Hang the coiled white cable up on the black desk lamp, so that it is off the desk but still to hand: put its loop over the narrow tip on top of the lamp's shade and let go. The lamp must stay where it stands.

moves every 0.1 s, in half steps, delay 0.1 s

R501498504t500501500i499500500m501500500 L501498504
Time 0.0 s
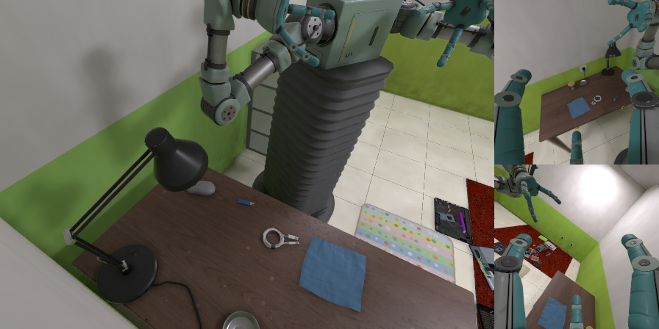C546 R543538395595507468469492405142t500418647i571541647m429541647e484603412 L625545414436529429423474559142t500582647i571459647m429459647e720566467

R503500500503504503500t500509500i492496500m508496500
R503506494507508504500t500512500i490494500m510494500
R506512486516514507500t500511500i491494500m509494500
R510518479521520510500t500508499i491495499m509495499
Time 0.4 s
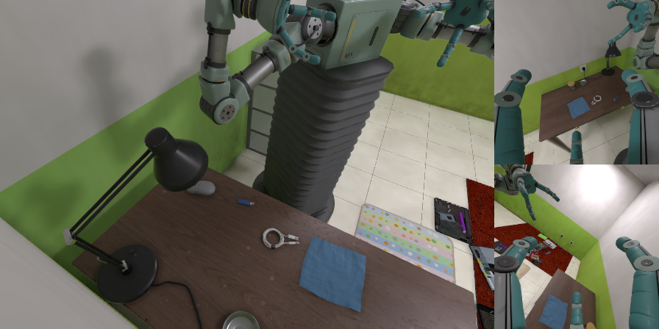C546 R543539394593509466466494406127t500428647i562536647m438536647e483603413 L625545414436529429423474559142t500582647i571459647m429459647e720566467

R513524473527526513500t500506500i491495500m509495500
R513528470528528514500t500505500i491495500m509495500
R513528468531530514500t500506500i490494500m510494500
R513530468531530514500t500507500i490494500m510494500
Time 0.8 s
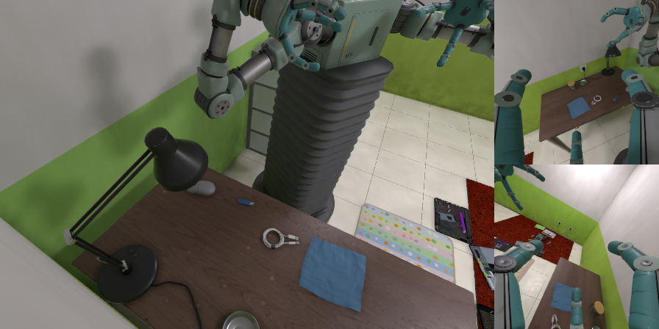C546 R545544388586523454452506412106t500436647i552530647m448530647e479599415 L625545414436529429423474559142t500582647i571459647m429459647e720566467

R513532465531530514500t500508500i490494500m510494500
R513534465531530514500t500508500i490494500m510494500
R513534465531530514500t500508500i490494500m510494500
R513536465530530513500t500508500i490494500m510494500
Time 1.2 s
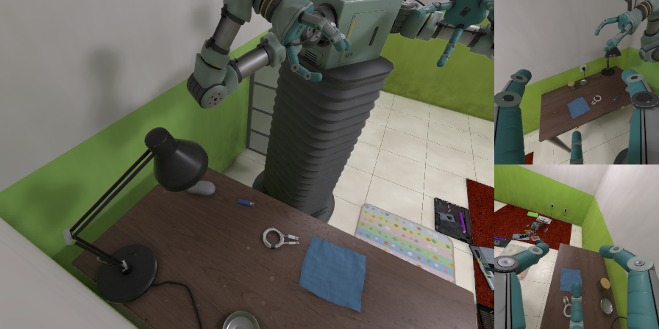C546 R547551381574541446436517426081t500446647i539523647m461523647e475591417 L625545414436529429423474559142t500582647i571459647m429459647e720566467

R511538463530530513500t500508500i489494500m511494500
R511542463531530511500t500511500i489494500m511494500
R510544462531532511500t500512500i489494500m511494500
R510548462530532510500t500512500i490494500m510494500
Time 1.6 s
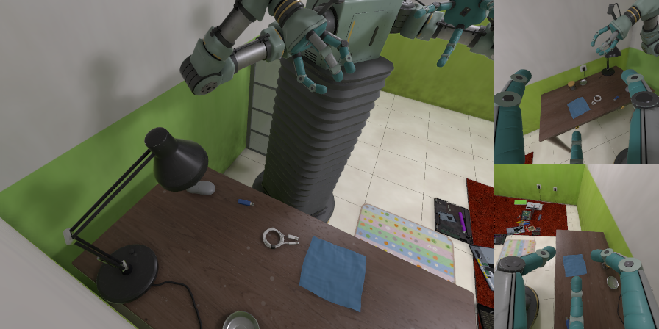C546 R549560373559557443421525443054t500458647i527516647m473516647e471581417 L625545414436529429423474559142t500582647i571459647m429459647e720566467

R509552460530532507500t500512500i495497500m505497500
R507556462530532507500t500513500i496497500m504497500
R506560460530534504500t500507500i498499499m502499499
R504564462528534503500t500508497i487492494m513492494
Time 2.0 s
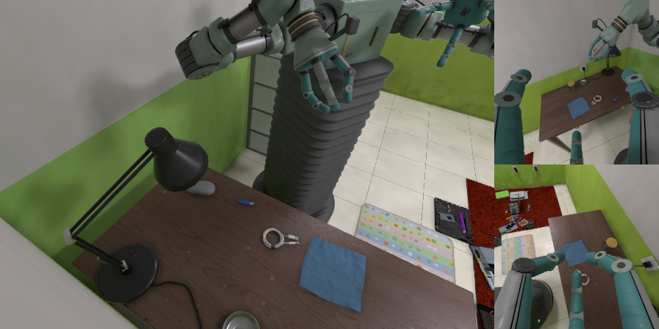C546 R550570365544571445411529466032t500473647i520511647m480511647e469570417 L625545414436529429423474559142t500582647i571459647m429459647e720566467

R503572463528534500500t500504500i499500500m501500500
R499578465527534499500t500507498i492496497m508496497
R494584466525536497500t500514494i486492492m514492492
R492590469523538494500t500501500i501500500m499500500
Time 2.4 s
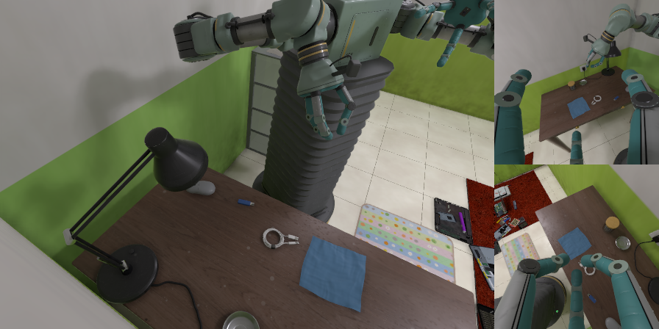C546 R550584358532581450406532492016t500481645i512507644m488507644e470558416 L625545414436529429423474559142t500582647i571459647m429459647e720566467

R487596473521538490500t500495503i509505504m491505504
R483602477520538489500
R476606482517538486500
R470610487514540483500
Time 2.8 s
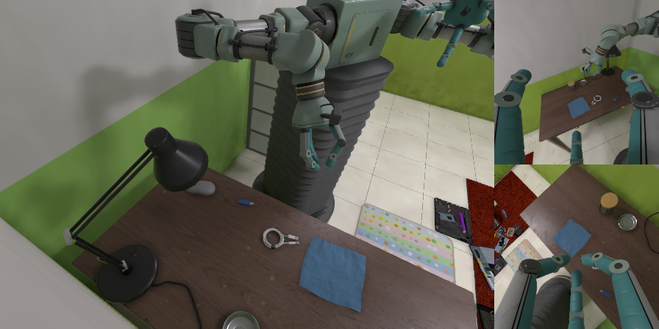C546 R547603352525586455409537519024t500479647i517510646m483510646e471555414 L625545414436529429423474559142t500582647i571459647m429459647e720566467

R466612494511540480500
R462614501507540479500e486596528
R458614508503538477500e481618549
R455616517501538476500e486636568
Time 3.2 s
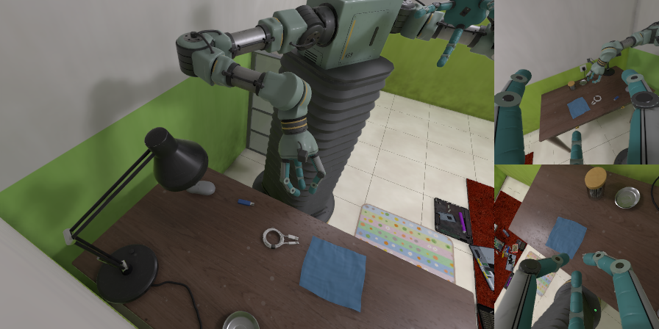C546 R541624350525586455422545543026t500478647i518510647m482510647e469567417 L625545414436529429423474559142t500582647i571459647m429459647e720566467

R452614520499538476500e491636582
R450614524499538476500
R449614525496538476500
R449616528496536476500
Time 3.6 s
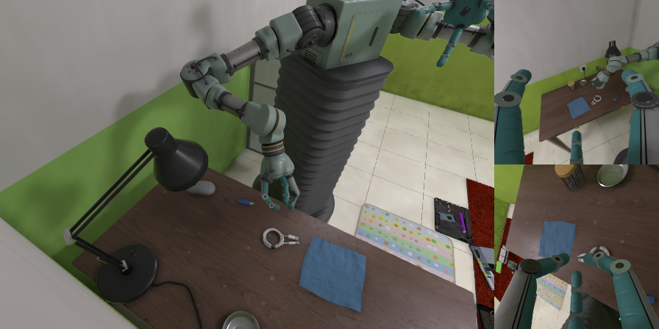C546 R532646353527582449442556560026t500478647i518510647m482510647e467592431 L625545414436529429423474559142t500582647i571459647m429459647e720566467

R453614527494534477500
R458610523493530479500
R469594514494524483500
R483576503496516490500
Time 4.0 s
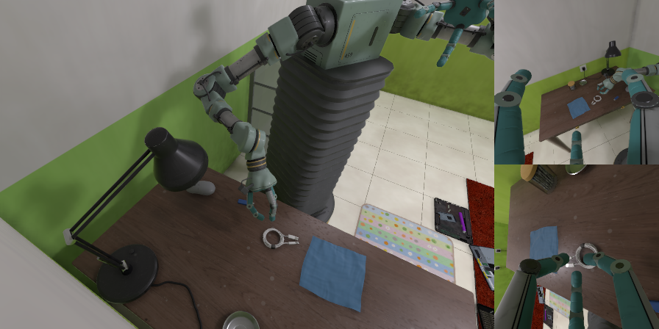C546 R524667357527576441465565567026t500478647i518510647m482510647e472613451 L625545414436529429423474559142t500582647i571459647m429459647e720566467

R494546497497508494500
R500520497
hold
hold
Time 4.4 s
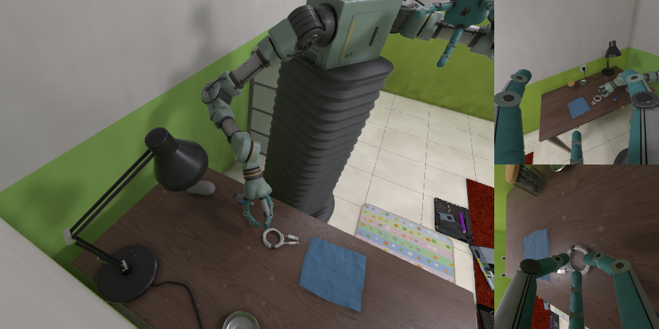C546 R522675357527574438471567568026t500478647i518510647m482510647e477621456 L625545414436529429423474559142t500582647i571459647m429459647e720566467

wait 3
R500494503
hold
R501494504
hold
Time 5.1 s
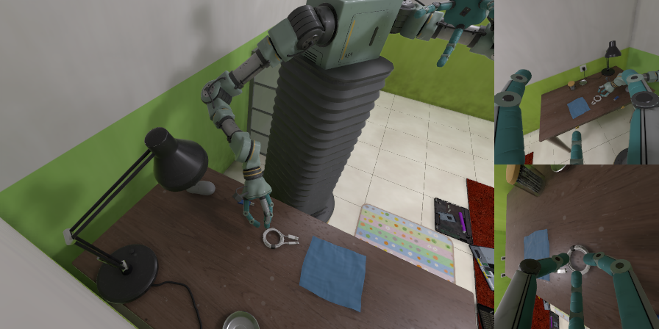C546 R522675357526574438471567568026t500478647i518510647m482510647e477621456 L625545414436529429423474559142t500582647i571459647m429459647e720566467

hold
R500496503
R500498500
R503508489
R506522477500502500500
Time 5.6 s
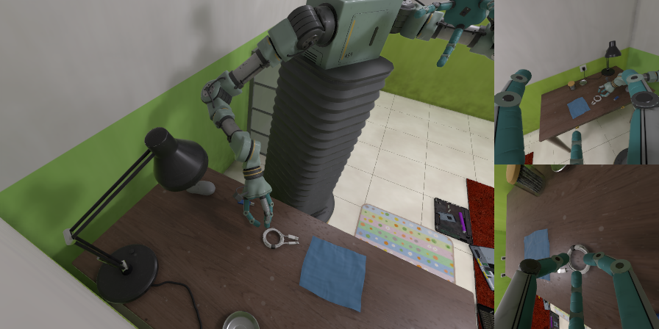C546 R522675357526574438471567568026t500478647i518510647m482510647e477621456 L625545414436529429423474559142t500582647i571459647m429459647e720566467

R509534469
R510538468500504500500
R509536475
R506532483
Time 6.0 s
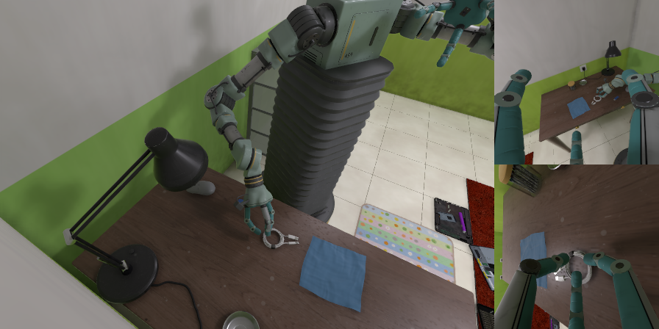C546 R523680352526574438472567569026t500478647i518510647m482510647e481624452 L625545414436529429423474559142t500582647i571459647m429459647e720566467

R504526490
R503520494
R503512497
hold
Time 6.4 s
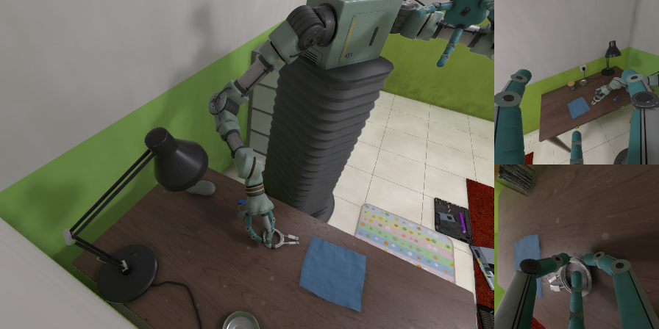C546 R524686349525574438472567569026t500478647i518510647m482510647e484627449 L625545414436529429423474559142t500582647i571459647m429459647e720566467

hold
Rt500504500i497498500m503499500
Rt500506500i496498500m504498500
Ri496498500m504498500
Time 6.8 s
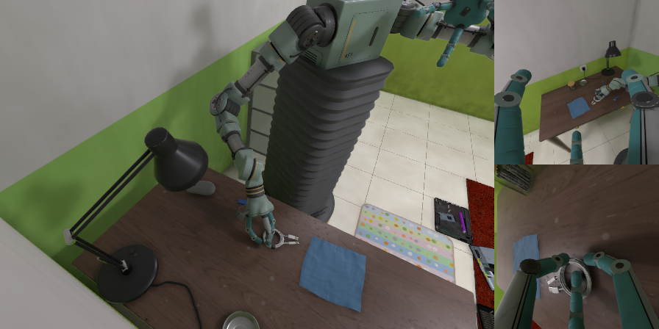C546 R524687348525574438472567569025t500479647i518510647m482510647e485628449 L625545414436529429423474559142t500582647i571459647m429459647e720566467

Rt500506500i496497500m504498500
Rt500506500i496497500m504498500
Rt500506500i495497500m504498500
Rt500506500i495498500m505497500
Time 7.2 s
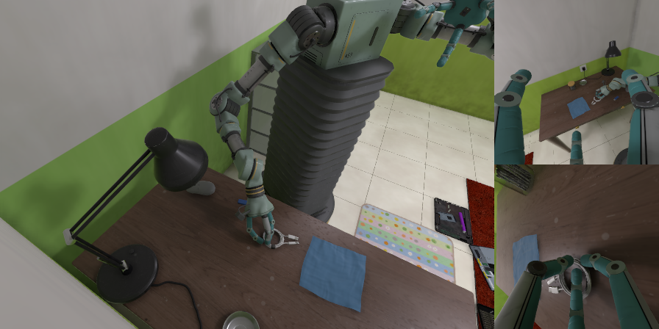C546 R524687348525574438472567569013t500487647i513507647m487508647e485628449 L625545414436529429423474559142t500582647i571459647m429459647e720566467

Rt500506500i495498500m505497500
Rt500506499i494497499m506497499
Rt500506500i493497499m507497499
R501494501t500505499i492497498m508496498
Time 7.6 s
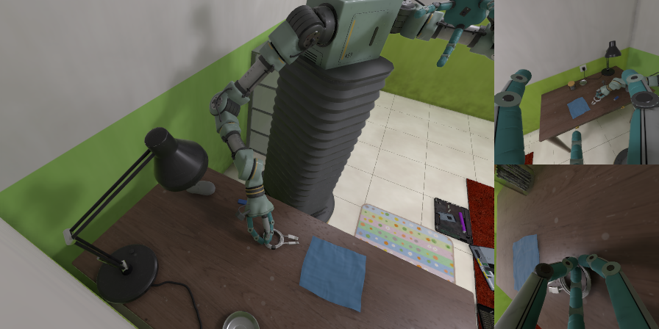C546 R524687348525574438472567569004t500494647i511505648m488505648e485628449 L625545414436529429423474559142t500582647i571459647m429459647e720566467

R501484501t500505500i491497498m504499498
R500468503t500504498i490497496m510496496
R500444503t500507496i486494493m514493493
R500426503t500507496m515493493
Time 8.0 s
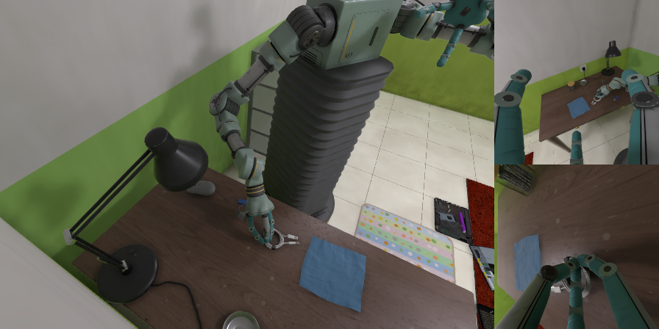C546 R524685348525574438472567569002t500498648i510504650m488505649e484627449 L625545414436529429423474559142t500582647i571459647m429459647e720566467

R501420501
R501428501
R501450501
hold
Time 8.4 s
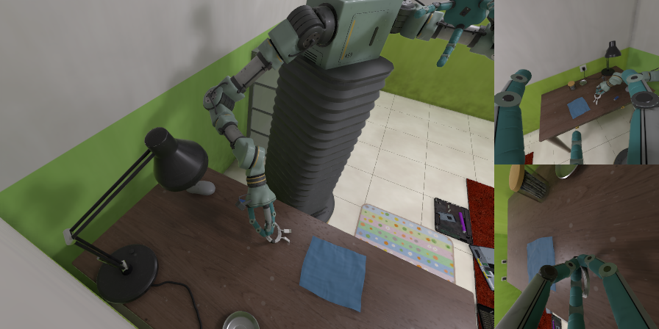C546 R524672348525574438472567569000t500499647i508503649m491504649e479622448 L625545414436529429423474559142t500582647i571459647m429459647e720566467

R500492503
Ri488494493
Rt500497500i495498498m504498498
hold
Rt500499499i493497497m506497497
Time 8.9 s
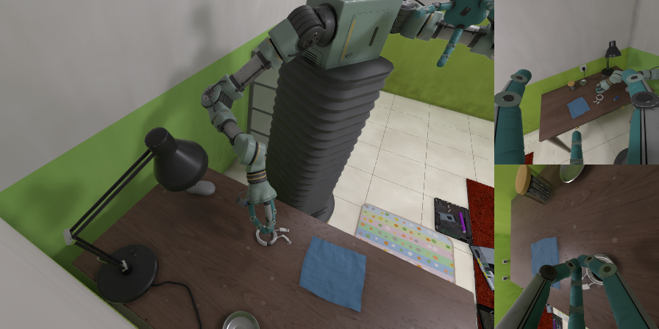C546 R524670348525574438472567569000t500497647i510504649m491505649e478620448 L625545414436529429423474559142t500582647i571459647m429459647e720566467

Rt500503498i490496495m509496495
Rt500502499i491497496m508496496
Rt500503499i491497495m508496496
hold
Rt500502498m508497496
Ri492497496m507497496
Rm508497496
hold
R494506506t500499500i495499497m504499497
R489518508t500490500i503504498m497504498
R482530513500498500500t500483501i510508499m490507499
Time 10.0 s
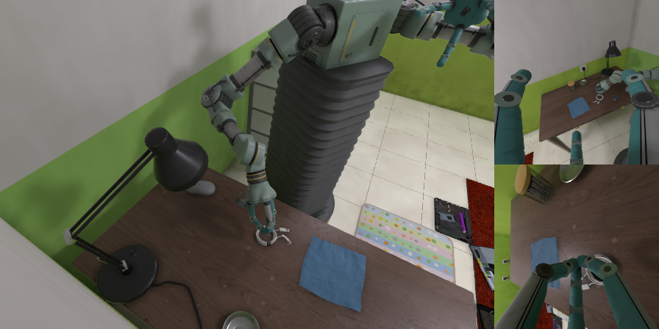C546 R524670349525574438472567569000t500495646i509504648m491504648e478620448 L625545414436529429423474559142t500582647i571459647m429459647e720566467

R480534514t500484501i510508499m490507500
R479536515
R480536514500498500500i504502500m496502500
R484536510
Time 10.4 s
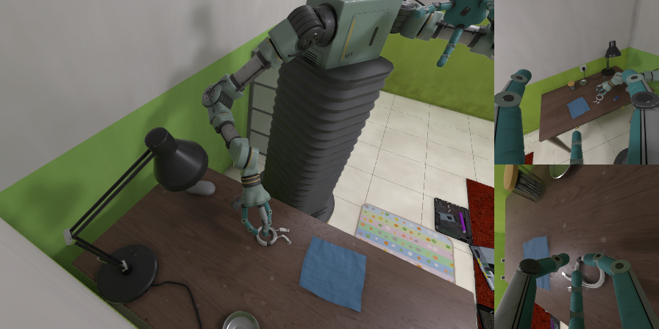C546 R520677351526574438471567569027t500478646i518511647m482511647e478621451 L625545414436529429423474559142t500582647i571459647m429459647e720566467

R490536504
R497534500t500501500i500499500m500499500
R501528496
R504522496
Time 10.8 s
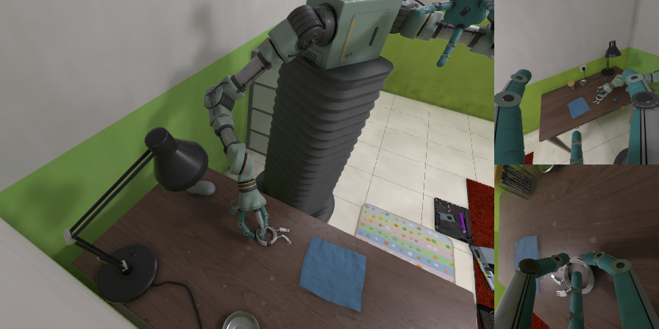C546 R518684351527574439471567568028t500478646i519511647m481511647e480623452 L625545414436529429423474559142t500582647i571459647m429459647e720566467

R503516494
R503510497
hold
hold
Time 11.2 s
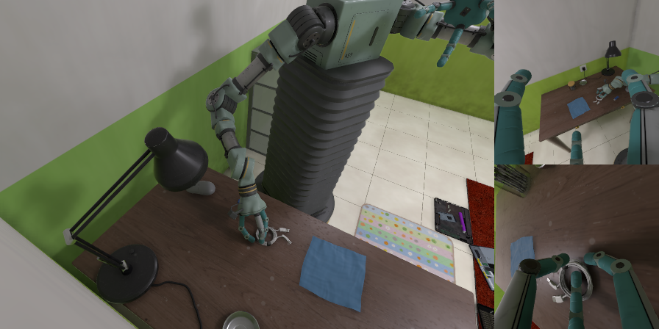C546 R519688350527574439471567568027t500479646i519511647m481510647e482625451 L625545414436529429423474559142t500582647i571459647m429459647e720566467

Rt500502500i497499500m503500500
Rt500505500i495498500m505498500
Ri495497500m505498500
Rt500505500i495497500m505498500
Rt500505500i495497500m505498500
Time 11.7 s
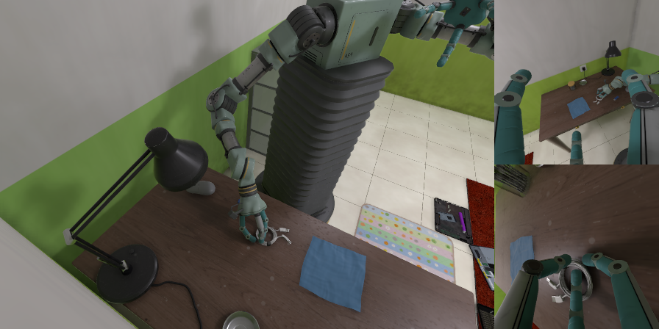C546 R519688350527574439471567569019t500483646i515509647m485508647e482625451 L625545414436529429423474559142t500582647i571459647m429459647e720566467

Rt500505500i495497500m505497500
Rt500505500i495497499m505497499
Rt500505500i494497499m506497499
Rt500505500i493497499m507497499
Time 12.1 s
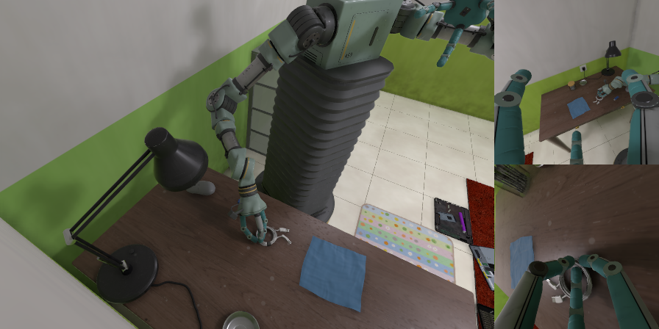C546 R519688350526574439471567568009t500489646i511506648m489506648e482625451 L625545414436529429423474559142t500582647i571459647m429459647e720566467

Rt500505500
Rt500505500i496499498m504499498
Rt500506500
Rt500507499
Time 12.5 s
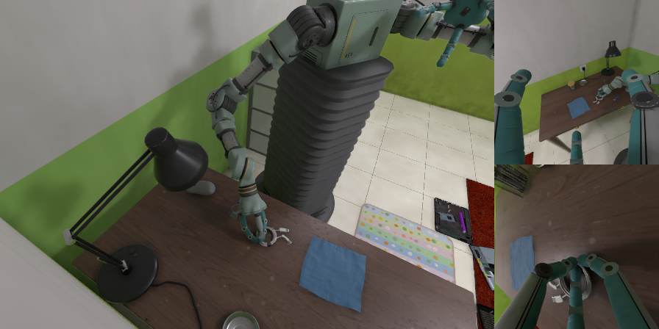C546 R519688350526574439471567568005t500493648i511505649m489505649e482625451 L625545414436529429423474559142t500582647i571459647m429459647e720566467

Rt500504497i491496496m509496496
R500498503t500507495i486493493m514493493
hold
Ri487494494
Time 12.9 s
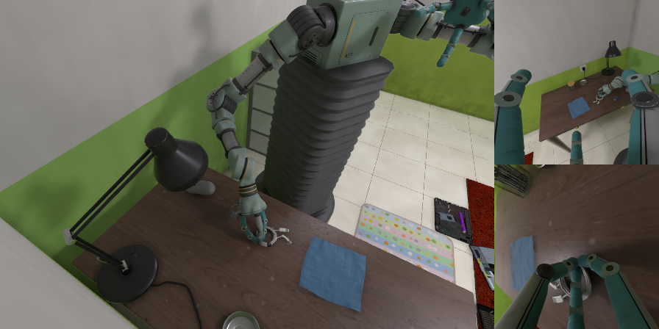C546 R519688350527574439471567568003t500494647i510505648m489505648e482625451 L625545414436529429423474559142t500582647i571459647m429459647e720566467

Rm513494494
Rt500506497i488495494m512494494
Rt500500498i494498496m507498496
Rt500491499i502503497m499502497
Rt500488499i505505498m495505498
Rt500488500i506506499
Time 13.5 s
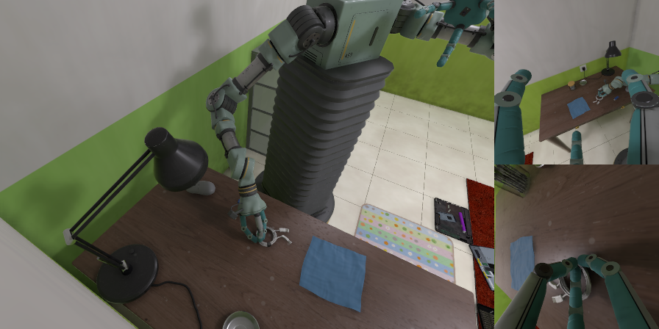C546 R519688350526574439471567569005t500493646i511504647m488505648e482625451 L625545414436529429423474559142t500582647i571459647m429459647e720566467

Rt500494501
Ri502501500
hold
hold
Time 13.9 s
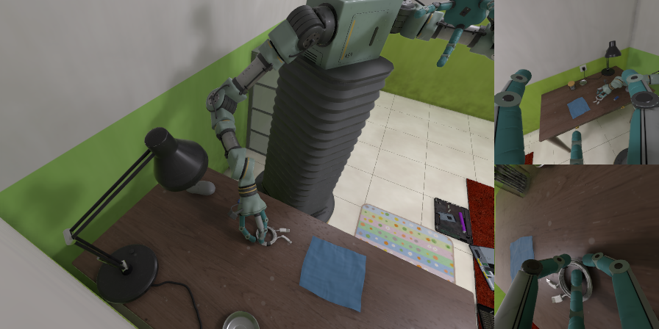C546 R519688350526574439471567569021t500481647i516510646m484509646e482625451 L625545414436529429423474559142t500582647i571459647m429459647e720566467

R501500501
R501502501
R500502503
R500502503
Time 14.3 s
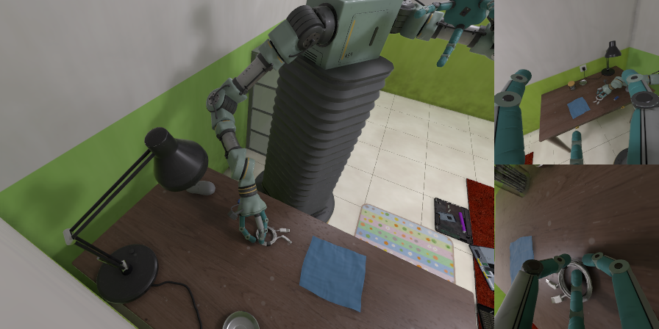C546 R519688350527574439471567568021t500481647i516509646m484509646e482625451 L625545414436529429423474559142t500582647i571459647m429459647e720566467

R500502503
Ri500500501
hold
Ri500501501
hold
Ri500502501m500502501
hold
Rt500503499i498500500m502501500
Rt500502499i499501500m501501500
Rt500506500i495498500m505499500
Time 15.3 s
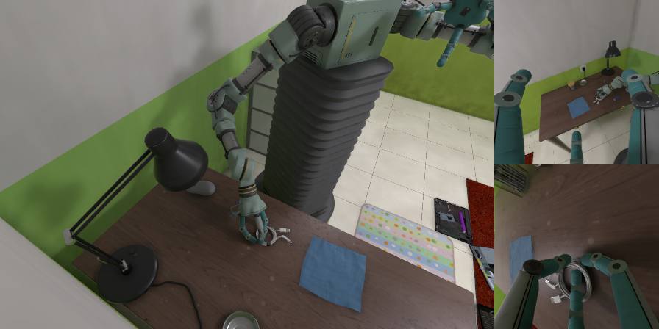C546 R519688350527574439471567569018t500483647i515508646m485508646e482626450 L625545414436529429423474559142t500582647i571459647m429459647e720566467

Rm504499500
Rt500504500m504499500
Rt500505500i495498500m504499500
Rt500506500m505499500
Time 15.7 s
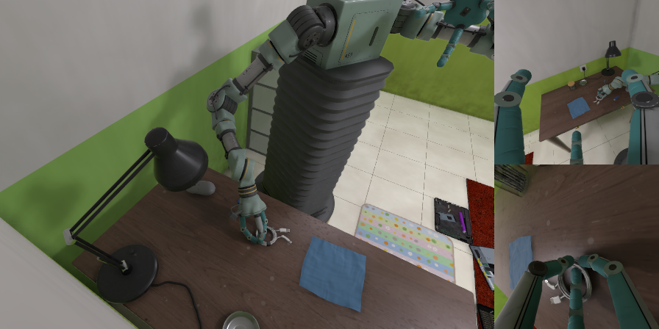C546 R519689350527574439471567569010t500487647i511506647m488506647e482626450 L625545414436529429423474559142t500582647i571459647m429459647e720566467

Ri495498500m505498500
Rt500502499i493497499m502500499
Rt500507497i493497497m507497497
R501500501t500511495i489495494m511495495
Rm511495495
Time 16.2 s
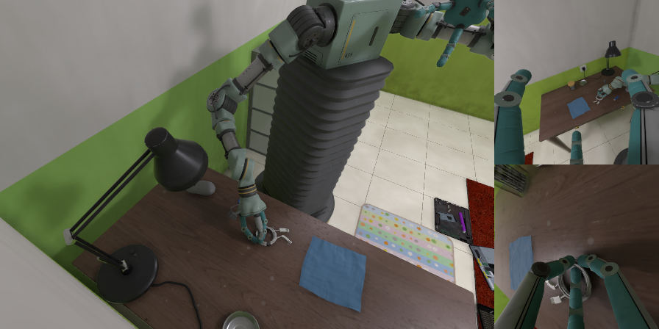C546 R519689350526574439471567568007t500489648i510505648m488505648e482626451 L625545414436529429423474559142t500582647i571459647m429459647e720566467

hold
Rt500509496
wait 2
R501490501
R503480503
R500462503
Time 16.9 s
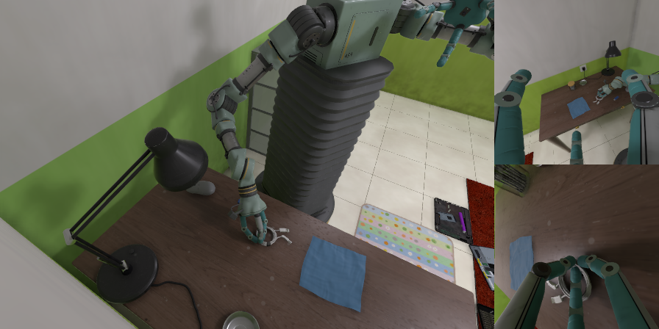C546 R519688350527574439471567568006t500490648i509505648m488505648e482626451 L625545414436529429423474559142t500582647i571459647m429459647e720566467

R500448503
R500432503
R501426501
R501430501
